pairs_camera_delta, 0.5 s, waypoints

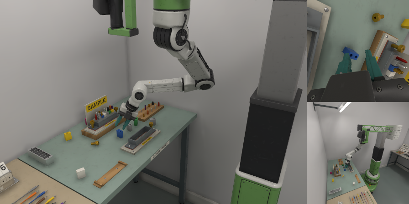R -178 125 1431, -49 77 42, -87 -42 -24, 34. Base. Camera 1614, -1 -90 -43

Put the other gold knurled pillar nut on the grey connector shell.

position x=-54 y=+14 z=-19 rotation rx=+20.1 ry=-28.9 rz=-4.8 | base forward=+0 left=+0 turn_left=+0.0
